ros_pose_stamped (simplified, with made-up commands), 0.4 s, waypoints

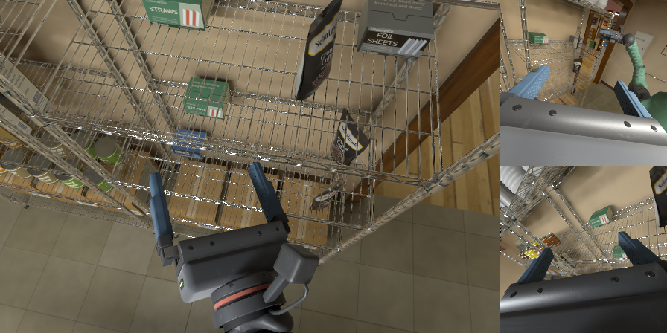R 374 -577 1042, 96 -28 -10, -29 -88 -36, 110. L 554 95 1043, -8 -99 -7, -100 8 2, 110. Camera 235 -543 1382, 34 -22 -92, -57 -82 -2
right_pose: {position: {x: 0.3742, y: -0.5767, z: 1.0417}, orientation: {x: -0.701, y: 0.238, z: -0.671, w: 0.031}}
right_gripper: {position: 0.1100}
left_pose: {position: {x: 0.5540, y: 0.0946, z: 1.0432}, orientation: {x: 0.503, y: -0.532, z: 0.458, w: 0.505}}
left_gripper: {position: 0.1100}

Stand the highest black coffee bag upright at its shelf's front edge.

right_pose: {position: {x: 0.4359, y: -0.7117, z: 0.9934}, orientation: {x: -0.737, y: 0.339, z: -0.567, w: -0.144}}
left_pose: {position: {x: 0.5543, y: 0.0942, z: 1.0430}, orientation: {x: 0.502, y: -0.532, z: 0.458, w: 0.505}}
